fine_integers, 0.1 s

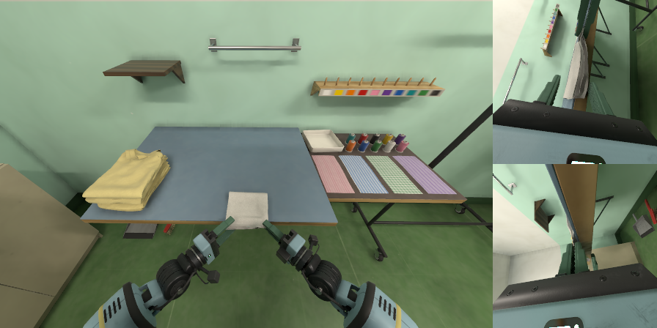R 453 -68 7, 73 68 1, 0 1 -100, 3. L 453 53 3, 73 -69 -1, -2 0 -100, 54. Base. Head 0 43. Camera 190 0 533, 73 0 -68, 0 -100 0
45281,-6785,683,-14642,6389,-6384,330,45299,5327,310,-7643,17565,-17378,5384,0,0,0,10,7508

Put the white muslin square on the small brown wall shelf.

45279,-6783,684,-14648,6392,-6383,492,45293,5419,351,-7638,17575,-17365,4397,9,2,0,20,7512
